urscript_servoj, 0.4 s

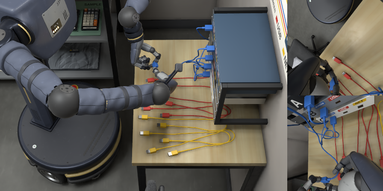R joints 100 23 -121 80 -23 49 -143, 501 33 115, -72 62 -32, 60 32 -73, 13, tips 15 27 125, 16 67 125, 6 43 74, -10 40 67, -22 40 59. L joints 94 34 -103 127 61 -70 -64, 471 72 94, 85 3 -52, 48 37 80, 8, tips 17 -31 107, 18 -62 108, 6 -45 63, -11 -43 56, -22 -41 51. Torso joints 646. Camera 886 -827 1394, -26 49 -84, 90 43 -3
servoj([1.7408, 0.4061, -2.1102, 1.3895, -0.4009, 0.8637, -2.5001]) # right
rq_move(220) # right
set_thumb([0.015, 0.027, 0.125]) # right
set_index([0.016, 0.067, 0.125]) # right
set_middle([0.006, 0.043, 0.074]) # right
set_ring([-0.010, 0.040, 0.067]) # right
set_little([-0.022, 0.040, 0.059]) # right
servoj([1.6462, 0.6018, -1.8003, 2.2218, 1.0645, -1.2203, -1.1221]) # left
rq_move(235) # left
set_thumb([0.017, -0.031, 0.107]) # left
set_index([0.018, -0.062, 0.108]) # left
set_middle([0.006, -0.045, 0.063]) # left
set_ring([-0.011, -0.043, 0.056]) # left
set_little([-0.022, -0.041, 0.051]) # left
set_torso([0.646])

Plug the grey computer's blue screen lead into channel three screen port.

servoj([1.7242, 0.3710, -2.0939, 1.3825, -0.4259, 0.8716, -2.5432]) # right
set_index([0.015, 0.067, 0.125]) # right
set_middle([0.005, 0.043, 0.074]) # right
set_ring([-0.010, 0.041, 0.067]) # right
servoj([1.6456, 0.6040, -1.8000, 2.2234, 1.0640, -1.2185, -1.1220]) # left
rq_move(255) # left
set_thumb([0.018, -0.036, 0.104]) # left
set_index([0.019, -0.055, 0.105]) # left
set_middle([0.007, -0.045, 0.063]) # left
set_little([-0.021, -0.041, 0.051]) # left
